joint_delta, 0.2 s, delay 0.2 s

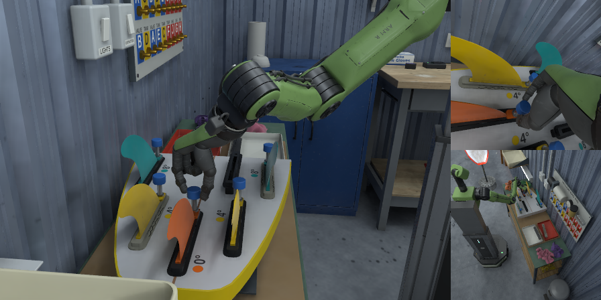R joints 22 41 83 -109 87, 458 -541 158, 0 0 -100, -25 -97 0, 17, tips 14 25 124, 17 69 126, 7 45 70, -10 42 62. Torso joints 778. Base. Camera 1021 -231 485, -85 -38 -36, -41 91 1

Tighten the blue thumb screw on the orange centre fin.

R500500500500500483t488513500i511488499m500500500r500500500 B500500500
